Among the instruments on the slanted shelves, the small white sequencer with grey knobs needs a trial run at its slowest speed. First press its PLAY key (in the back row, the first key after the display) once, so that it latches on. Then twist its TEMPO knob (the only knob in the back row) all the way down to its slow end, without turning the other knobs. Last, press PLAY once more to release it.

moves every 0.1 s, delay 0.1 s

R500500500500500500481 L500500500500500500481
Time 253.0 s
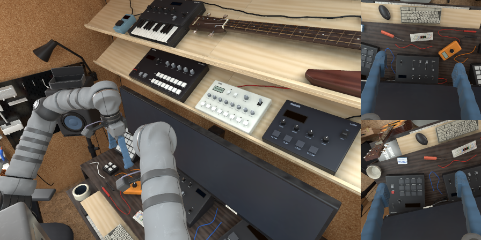C534 R488645343500600500439500579124e497604264 L444645400500600500439500579124e372609430

R505497504502505498500 L505497504502495498500
R512491510504512495462 L512491510504488495462
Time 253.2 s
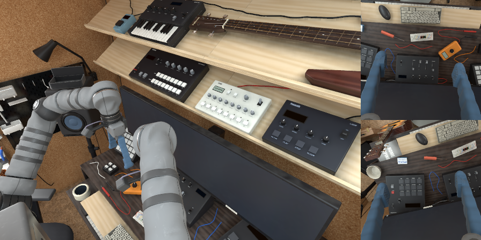C534 R488645343500600501440500580123e497604264 L444645400500600500438500578124e372609430

R520485517508520493500 L520485516506480491500
R526481522511526491464 L526480521507474487460
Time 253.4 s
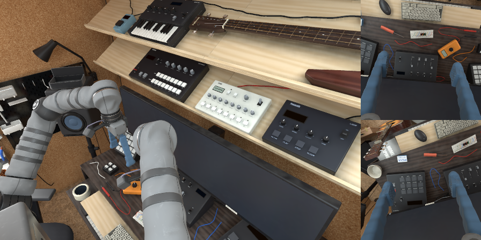C534 R490644345503600503445499583091e496604264 L446644401503600502433500574105e372608430

R531478527514531490500 L532477525507469484475
R534475531517534490477 L536474528506466481470
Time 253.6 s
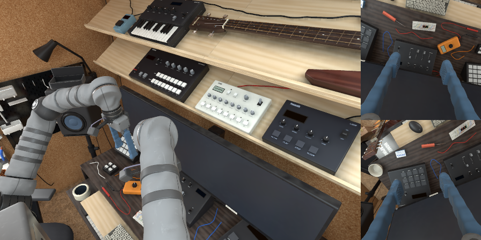C534 R496640349511599509462496592067e495603265 L452639406511599508420504560067e373607429

R537472534520536491500 L540473530504463478500
R540471537523538492477 L543471532503461475478
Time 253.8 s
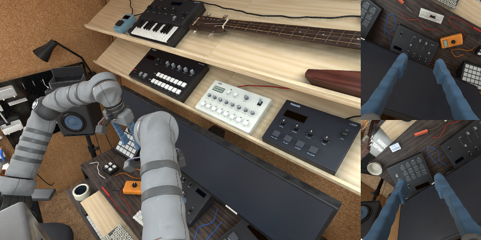C534 R502635355518597516481488597048e495602267 L458635410520597514410512543047e374606428

R542470541527540494500 L547470533501460473500
R543469544530541496478 L550468534499459470478
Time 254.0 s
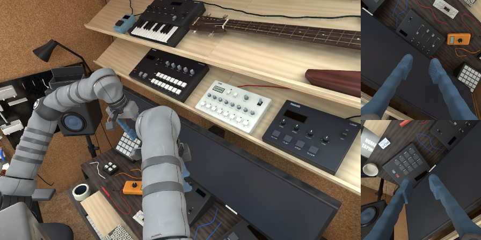C534 R507632359525594522496479598029e495602267 L464632414527594519406522527029e375607428

R544468546534541498500 L553467535496459467500e519513504
R544468549537540500487 L554468535493459464486
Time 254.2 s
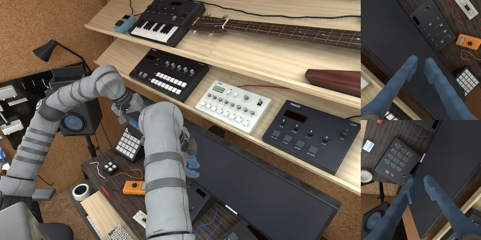C534 R514627366533589530517463591011e495603270 L472626419537589525407537505010e378607427

R544469551540539503500 L556468534490460461500
R544470553543537505500 L558469534487462459500
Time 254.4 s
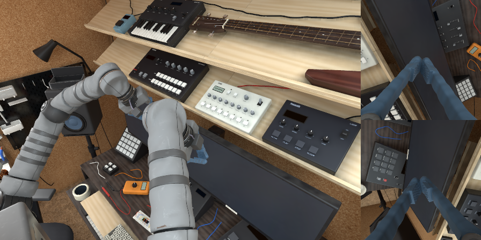C534 R523620376543580541541442571000e497605274 L483620426550580532422558477000e383611428

R543471554545535508500 L559470532484465457500
R541471555547532510500 L560471531482468456500
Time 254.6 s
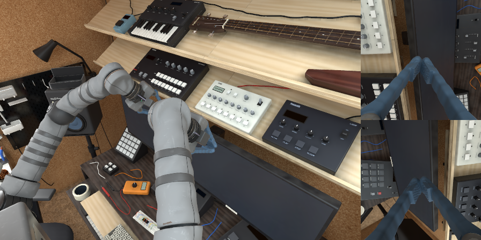C534 R529617382549573548552432552000e498607276 L491616430558573536437568462000e385612428

R540473556548528512500 L559472530479471455500
R538474556549525514500e515535530 L559474528478474455500
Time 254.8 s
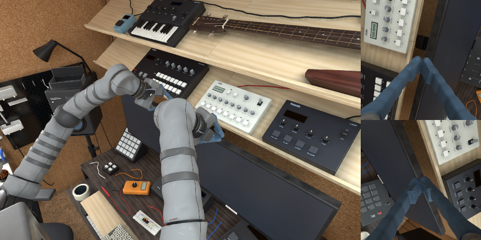C534 R538611393556560558564425515000e501612282 L503610436569560541470575441000e392619429

R535477555548521516500 L558477527476478455500e524528503
R533479555548518517500 L557479525475481456500e521522501
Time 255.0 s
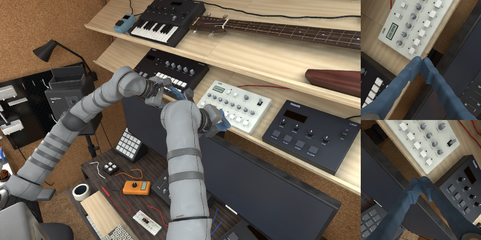C534 R542608399559551563569428494000e502615285 L510607439574551543490572431000e395621429

R530482553546515517500 L554481522475485457500e517517499
R528484551545512517500 L552483518475489459500e519518497
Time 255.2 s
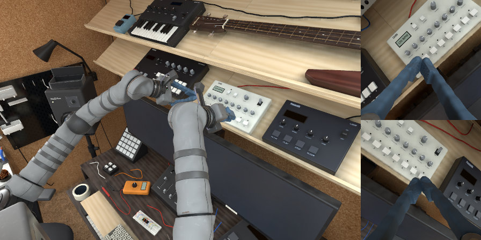C534 R548604408561539569573440469000e504621291 L519604443580539545514560422000e399625429

R526487547542508517500e501531531 L549486517476492461500e520518496
R523490544540505516500e498524527 L545489515477494464500e521518495
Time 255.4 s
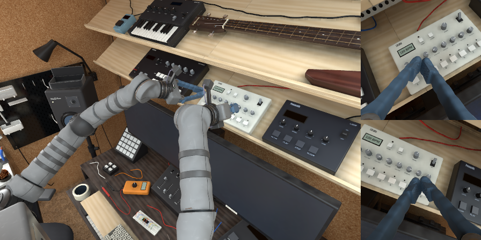C534 R552602416563528572576457451000e504626297 L528601446585528545531543415000e402627428

R519491539536503515500e496520525 L540491512479496467500e520518494
R515494536532501514500e494519525 L536494510481498471500e519516493
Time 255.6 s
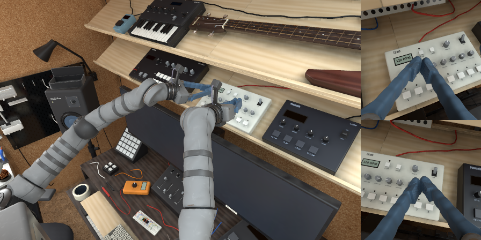C534 R557600424563515576577480440000e504632304 L537599448588515545542520412000e407631426

R511496527524500511500e495515520 L526496507486500478500e514512494
L516499504e508507497
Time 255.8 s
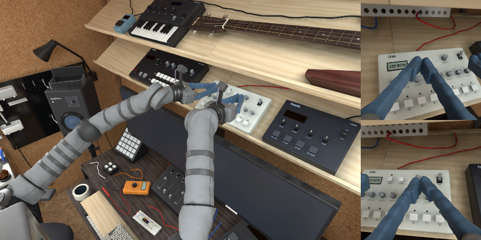C534 R559599429563509577578492438000e503633306 L541598450589509545544508411000e409632426

R503500506507500502500
hold
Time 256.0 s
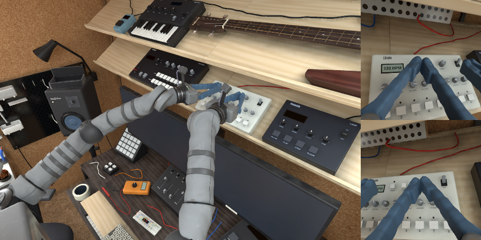C534 R560599431563505578578499437000e502635308 L543598450590505544544501410000e410633425

L501500500500500499500
hold
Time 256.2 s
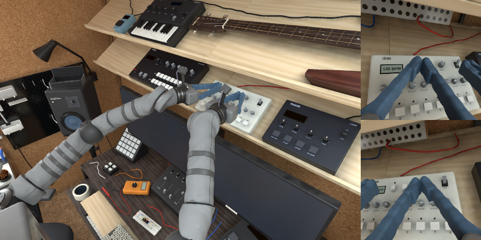C534 R560599431563504578578500437000e503636309 L543598450590504544544500410000e411633425

hold
R501502503 L514502509501500499500
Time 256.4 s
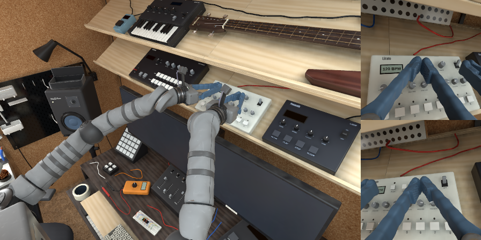C534 R560599431563503578578500437000e503636309 L543598450590504544544500410000e411634425

R502504506 L528506517501500498500
R503507509501500499500 L534511521501500498500
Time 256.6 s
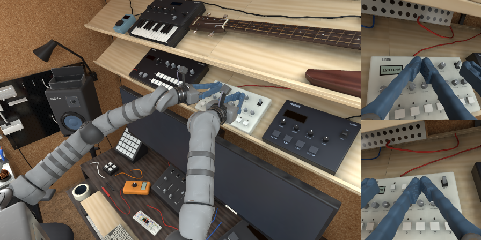C534 R560599431563503578578500437000e503636309 L545598451590503544544500410000e411634424

R505509511 L529513520501500497500
R504510512 L520513515
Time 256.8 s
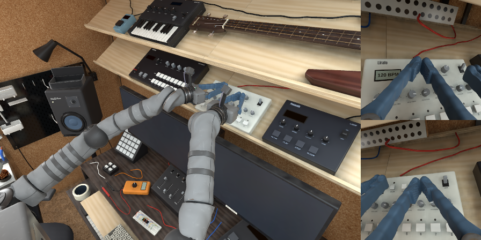C534 R561600433563503578578500437000e502637311 L553600455590502544544500410000e419635417

R505511513e494503511 L513513512
R506511513501500499500e493501510 L509513508
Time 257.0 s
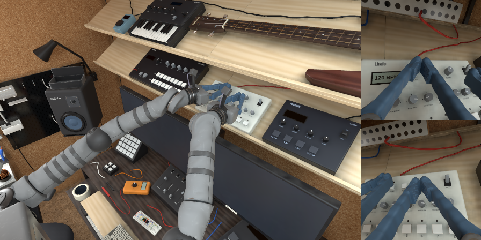C534 R562602435563502578578500437000e501637312 L555602457590501544544500410000e421636416

R506510512e493500510 L507511506
R505508512e492501511 L504508504
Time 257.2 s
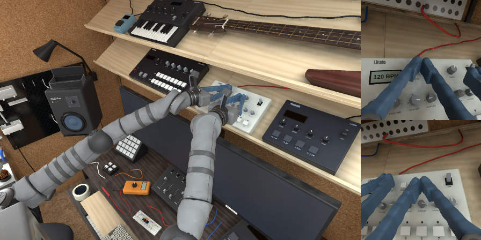C534 R563604437563502578578500437000e500638313 L556604458590500544544500410000e422637414

R505508511501500499500e492503512
R506507510 L497498500
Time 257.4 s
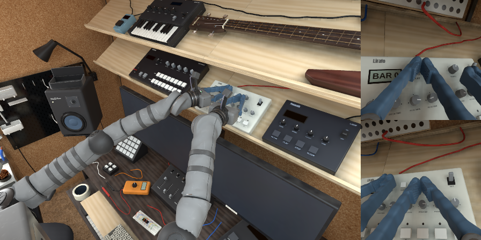C534 R564605439563501578578500437000e499638315 L557605459590500544544500410000e423638413

R505506510 L492494499
R505504507501500499500 L483494503499499502500
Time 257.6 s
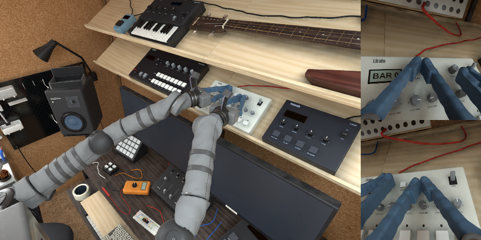C534 R565606441563500578578500437000e498639318 L556604458590500544544500410000e422638414

R503503506 L474498509499497503500
R503502505502500499500 L473506514498497504500
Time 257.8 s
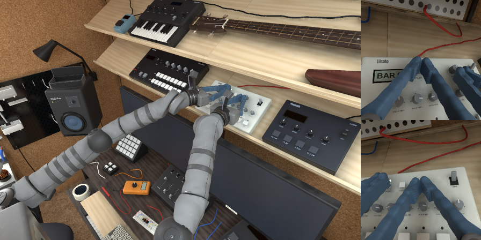C534 R566607442563500578578500437000e497639319 L554604459590501545545500410000e421638416

R503501504 L477515516498497504500
R503499504 L487518514
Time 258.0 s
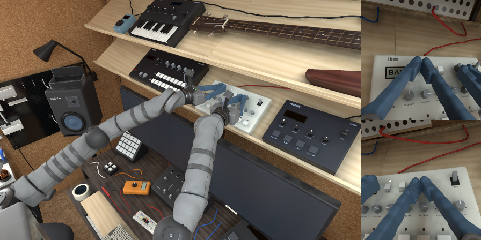C534 R566607443563499578578500437000e496639320 L548605462588504547547500412000e415638422

R504498504 L496516510
L501510506
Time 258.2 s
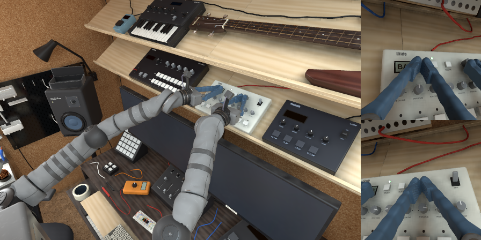C534 R567607443563498578578500437000e495639321 L547608464588505547547500412000e414639424

hold
hold
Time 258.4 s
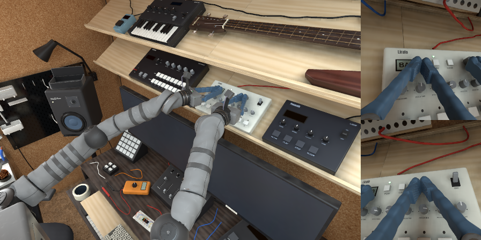C534 R567606443563498578578500437000e494639322 L547608464588505547547500412000e414640424

hold
R503500501
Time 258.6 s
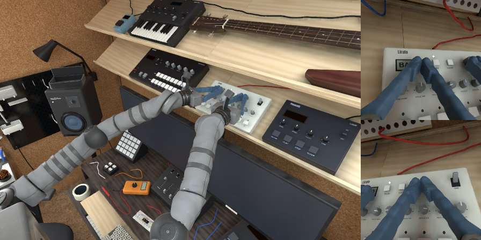C534 R567606443563498578578500437000e494639322 L547608464588505547547500412000e414640424

R503499500
R504499500
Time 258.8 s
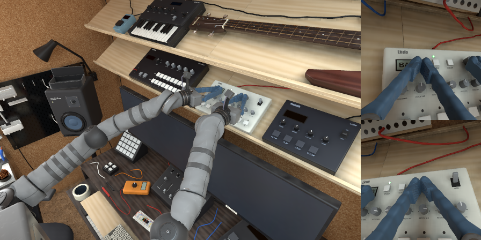C534 R567606443563498578578500437000e494639322 L547608464588505547547500412000e414640424

R505499500
R505499500
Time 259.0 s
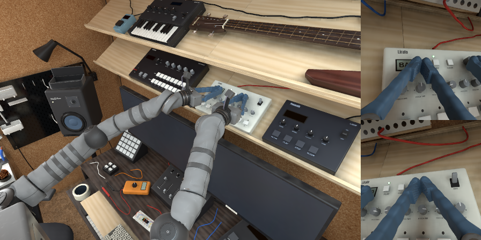C534 R567606443563498578578500437000e494639322 L547608464588505547547500412000e414640424

R505499500
R505500500
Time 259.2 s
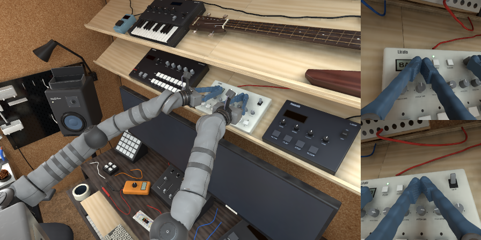C534 R568606443563498578578500437000e494639322 L547608464588505547547500412000e414640424

R505500499
R505501499
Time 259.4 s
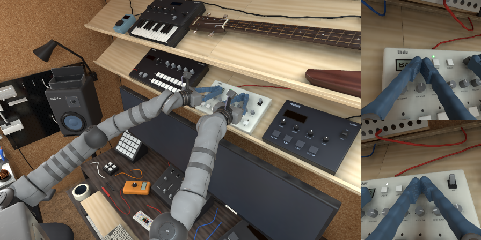C534 R568606443562498578578500438000e494639322 L547608464588505547547500412000e414640424

R505501498
R506501497
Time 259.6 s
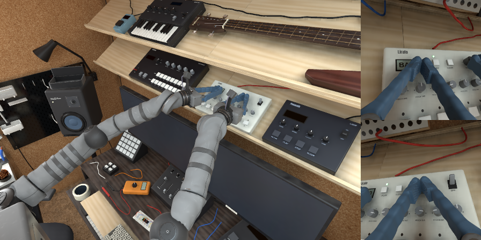C534 R568606442562498578578500438000e494639322 L547608464588505547547500412000e414640424

R507501497
R507501497
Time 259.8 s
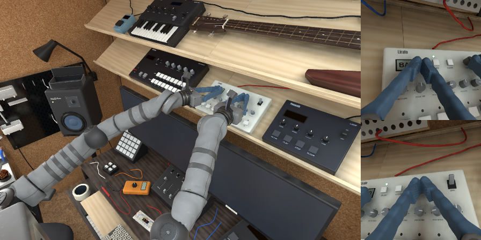C534 R569606442562498578578500438000e495639321 L547608464588505547547500412000e414640424

R507501498
R507500498
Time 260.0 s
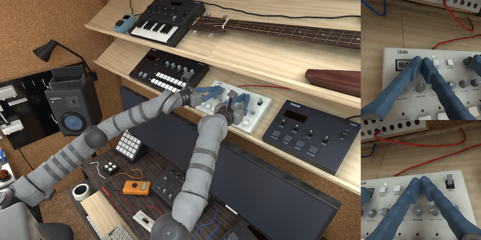C534 R569606441562498578578500438000e495639321 L547608464588505547547500412000e414640424

R506500499500501500500
R506500499
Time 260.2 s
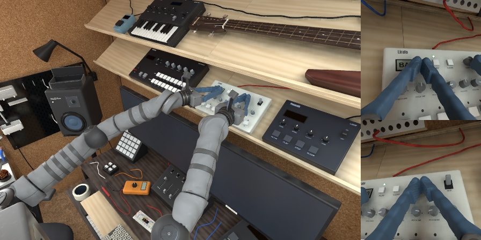C534 R570606441562498578578500438000e495639321 L547608464588505547547500412000e414640424

R506500500
R506500501
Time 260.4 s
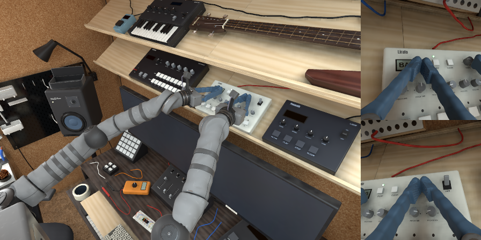C534 R570606441563498578578500437000e495639321 L547608464588505547547500412000e414640424

R505500501
R505500501
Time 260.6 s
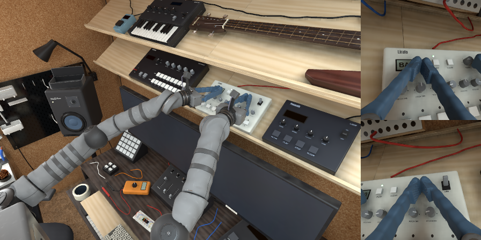C534 R571605441563498578578500437000e495638321 L547608464588505547547500412000e414640424

R505500501
R505500501
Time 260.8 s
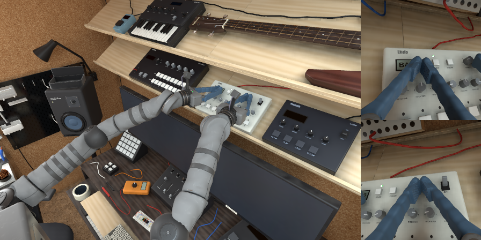C534 R571605441563498578578500437000e494638322 L547608464588505547547500412000e414640424

R505500501
R503499499
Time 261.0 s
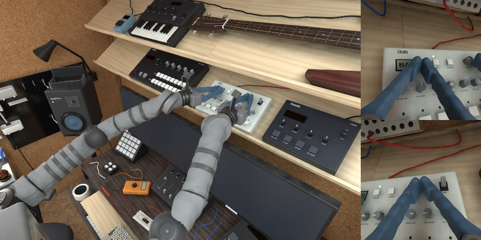C534 R572605440563498578578500437000e494638322 L547608464588505547547500412000e414640424

R503499496 L502504502
R500497491 L500498499
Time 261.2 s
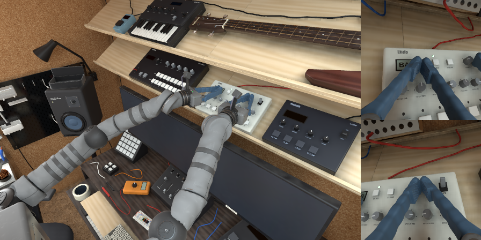C534 R573605440563498578578500437000e493638323 L547608464588505547547500412000e414640424

R495496486 L499491495
R489495479 L506485489500501499500
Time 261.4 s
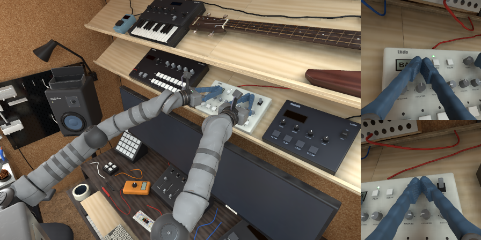C534 R572604438563498578578500437000e497638319 L547608464588505547547500412000e414639424

R483495472 L515481483501502497500
R480495467 L524485481502503496500
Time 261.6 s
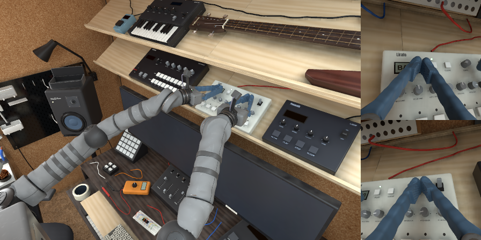C534 R570603436563498578578500437000e499638316 L547606463588505547547500412000e414638423

R480496467 L527490485502503496500
R484497476 L520495491502502497500
